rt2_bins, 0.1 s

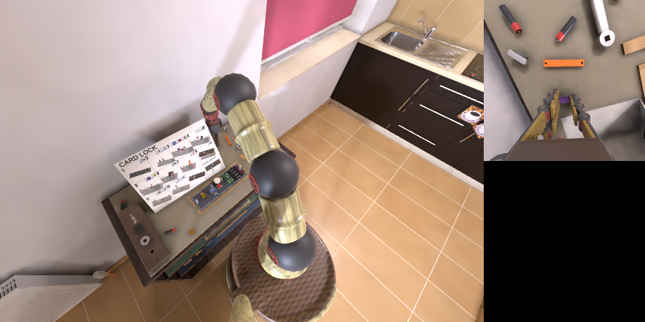R 711 -43 41, 0 0 -100, -100 8 0, 23. Base. Camera 41 157 901, 47 -26 -84, -49 -87 0

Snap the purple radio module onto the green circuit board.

0 128 128 128 128 128 128 236 128 128 128
